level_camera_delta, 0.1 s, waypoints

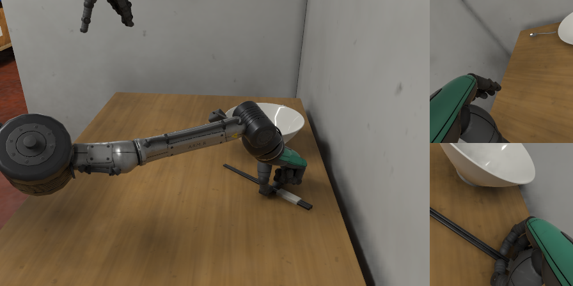R 127 465 653, 0 100 -1, 69 1 73, 2, tips 18 34 107, 19 57 108, 7 44 65, -10 42 58, -22 41 52. L -255 184 937, 0 100 0, -75 0 -66, 96, tips 15 12 123, 21 -106 124, 4 -106 125, -13 -107 122, -28 -104 102. Camera 462, 0 47 88, 100 -1 0

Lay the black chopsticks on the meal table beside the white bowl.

R502504502500500499498t500502499i500496498m500500500r500500500l501499501 L500500500
